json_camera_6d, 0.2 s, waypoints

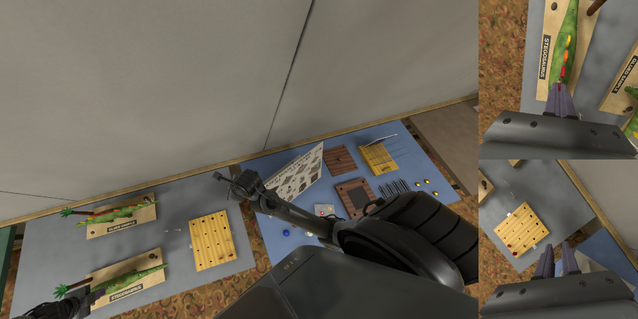R -36 134 673, -29 29 91, 20 -91 36, 18. L -570 547 654, 0 37 93, -34 -87 35, 4. Base. Camera 995, 0 -36 -93
{"right": {"position": [-0.036, 0.134, 0.673], "rotation": [-0.936, -0.283, -0.208, 0.196, -0.913, 0.358], "gripper": 0.018}, "left": {"position": [-0.570, 0.547, 0.654], "rotation": [-0.941, 0.317, -0.121, -0.340, -0.875, 0.346], "gripper": 0.004}, "base": [0.000, 0.000, 0.000]}

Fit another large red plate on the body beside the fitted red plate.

{"right": {"position": [-0.036, 0.134, 0.673], "rotation": [-0.938, -0.276, -0.212, 0.190, -0.916, 0.352], "gripper": 0.018}, "left": {"position": [-0.571, 0.548, 0.657], "rotation": [-0.940, 0.317, -0.122, -0.340, -0.875, 0.345], "gripper": 0.000}, "base": [0.000, 0.001, 0.000]}
